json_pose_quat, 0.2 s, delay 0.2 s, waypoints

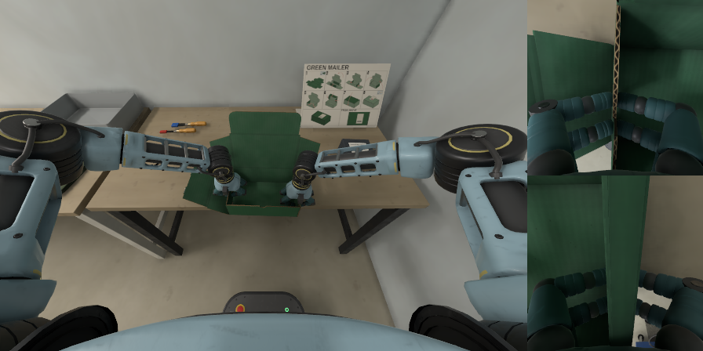R 457 -119 6, 3 2 -100, -3 -100 -2, 5, tips 19 -7 107, 19 15 107, -19 15 107, -19 -6 108. L 491 120 31, 19 0 -98, -1 -100 0, 0, tips 19 6 106, 19 -8 106, -19 -7 107, -19 7 107. Base. Head 0 52. Camera 124 -1 601, 62 0 -79, 0 -100 0
{"right": {"position": [0.457, -0.119, 0.006], "rotation": [0.009, -1.000, 0.016, -0.014], "gripper": 0.005, "thumb": [0.019, -0.007, 0.107], "index": [0.019, 0.015, 0.107], "middle": [-0.019, 0.015, 0.107], "ring": [-0.019, -0.006, 0.108]}, "left": {"position": [0.491, 0.120, 0.031], "rotation": [0.002, 0.995, -0.003, 0.095], "gripper": 0.000, "thumb": [0.019, 0.006, 0.106], "index": [0.019, -0.008, 0.106], "middle": [-0.019, -0.007, 0.107], "ring": [-0.019, 0.007, 0.107]}, "base": [0.000, 0.000, 0.000], "head": [-0.002, 0.907]}

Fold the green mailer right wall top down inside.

{"right": {"position": [0.457, -0.118, 0.000], "rotation": [0.009, -1.000, 0.014, -0.015], "gripper": 0.000, "thumb": [0.019, -0.004, 0.107], "index": [0.019, 0.012, 0.106], "middle": [-0.019, 0.012, 0.105], "ring": [-0.019, -0.003, 0.105]}, "left": {"position": [0.492, 0.121, 0.024], "rotation": [0.001, 0.996, -0.003, 0.091], "gripper": 0.001, "thumb": [0.019, 0.004, 0.106], "index": [0.019, -0.004, 0.105], "middle": [-0.019, -0.005, 0.108], "ring": [-0.019, 0.005, 0.108]}}
